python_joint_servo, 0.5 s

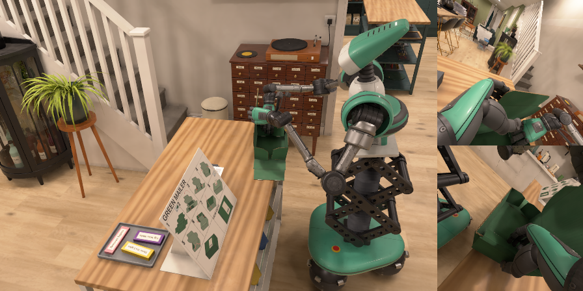R joints 54 39 -45 94 87 -84 -56, 484 -110 848, 0 -2 -100, -11 99 -2, 41, tips 15 21 124, 21 76 125, 4 78 125, -13 74 122, -27 75 109. L joints 27 33 -6 127 63 -60 67, 507 81 1069, 9 -93 -35, -100 -10 0, 52, tips 15 -13 124, 21 -80 125, 4 -81 126, -12 -81 121, -27 -83 109. Torso joints 221. Base. Camera 248 1603 1884, 25 -80 -55, -96 -26 -6
right.servo_j([0.951, 0.678, -0.789, 1.644, 1.524, -1.460, -0.980])
right.gripper.move(0.041)
right.move_thumb(0.015, 0.021, 0.124)
right.move_index(0.021, 0.076, 0.125)
right.move_middle(0.004, 0.078, 0.125)
right.move_ring(-0.013, 0.074, 0.122)
right.move_little(-0.027, 0.075, 0.109)
left.servo_j([0.478, 0.574, -0.110, 2.208, 1.091, -1.051, 1.162])
left.gripper.move(0.052)
left.move_thumb(0.015, -0.013, 0.124)
left.move_index(0.021, -0.080, 0.125)
left.move_middle(0.004, -0.081, 0.126)
left.move_ring(-0.012, -0.081, 0.121)
left.move_little(-0.027, -0.083, 0.109)
torso.move(0.221)
base.move(0.000, 0.000, 0.000)

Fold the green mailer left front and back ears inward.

right.servo_j([0.984, 0.656, -0.841, 1.636, 1.453, -1.491, -0.956])
right.gripper.move(0.026)
right.move_thumb(0.015, 0.026, 0.124)
right.move_index(0.021, 0.074, 0.125)
right.move_middle(0.004, 0.076, 0.125)
right.move_ring(-0.013, 0.073, 0.121)
left.servo_j([0.483, 0.573, -0.114, 2.204, 1.090, -1.052, 1.163])
left.move_middle(0.003, -0.081, 0.125)
